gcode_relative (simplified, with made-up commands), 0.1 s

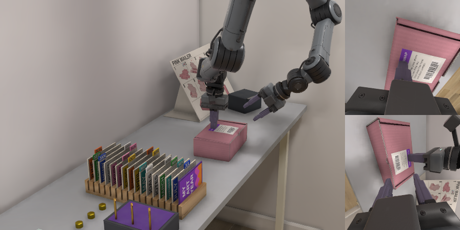R 94 -64 933, 77 -5 -64, 64 -4 77, 50. L 240 -59 866, 3 0 -100, -100 6 -3, 0. Base. Camera -181 1647 1552, 31 -89 -34, -95 -32 -3

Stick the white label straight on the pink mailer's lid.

T1 G91 G1 X-7.6 Y-3.1 Z2.1
T2 G91 G1 X-3.8 Y0.0 Z6.4
